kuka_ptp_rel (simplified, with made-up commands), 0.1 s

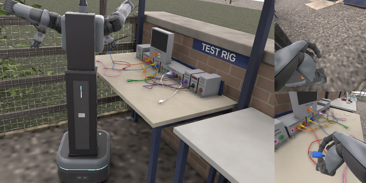R joints 106 47 -120 96 -75 96 33, 458 -218 969, 29 -38 -88, -84 -55 -4, 3, tips 16 31 108, 25 57 110, 6 45 63, -14 43 56. L joints 97 110 -119 119 -87 101 44, 280 440 988, 5 47 -88, 97 19 16, 18, tips 17 -22 108, 26 -70 109, 6 -44 75, -13 -40 67. Torso joints 678. Base. Camera -1807 -218 1568, 91 -10 -41, -7 -99 7

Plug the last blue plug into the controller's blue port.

R: PTP_REL {A1 0.04, A2 0.03, A3 0.01, A4 0.23, A5 -0.15, A6 -0.15, A7 0.11}
R: GRIP(0.0)
R: SET_thumb({thumb_x -0.5, thumb_y -3.0, thumb_z 2.0})
R: SET_index({index_x 0.5, index_y 3.0, index_z 2.5})
L: GRIP(18.1)
